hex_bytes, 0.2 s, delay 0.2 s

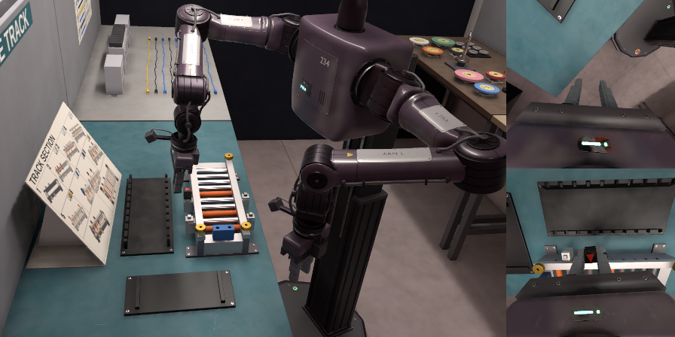R -149 766 1097, -12 99 -3, -24 0 97, 21. L 168 761 781, 0 100 0, 68 0 74, 33. Base. Camera 898, 4 53 84, 100 -8 0

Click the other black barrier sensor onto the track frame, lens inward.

7786FD88480B807838FFF7F87FF802800800800B3F800800800
